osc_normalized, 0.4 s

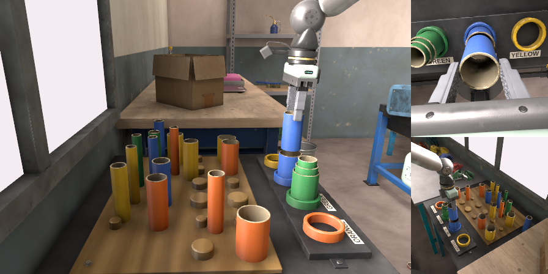R 471 -40 193, 5 -1 -100, 1 -100 1, 48. Base. Camera 723 696 363, -4 -95 -30, -100 4 0

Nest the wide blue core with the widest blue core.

[-0.007, -0.007, -0.036, 0.000, 0.000, 0.000, 0.15, 0.000, 0.000, 0.000]
